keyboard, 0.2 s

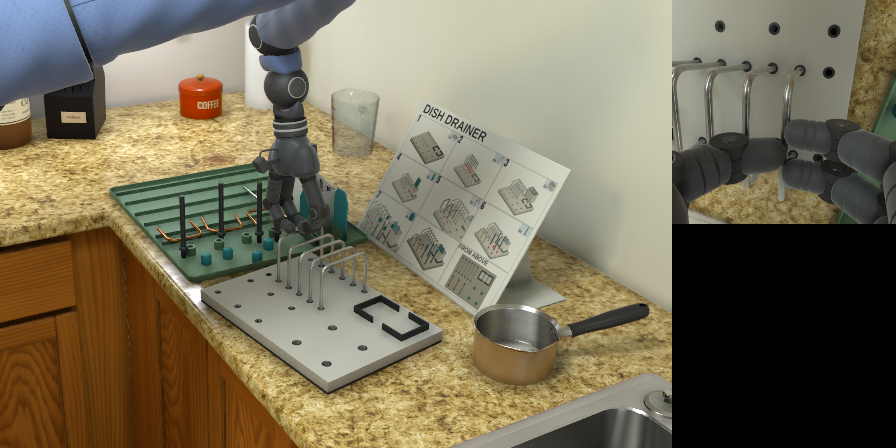R -32 731 1509, 12 98 -14, -63 19 75, 0, tips 0 -11 158, 15 10 160, -15 10 160. Base. Camera 839, 2 43 90, 100 -4 0

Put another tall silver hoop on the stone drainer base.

> d1 f7
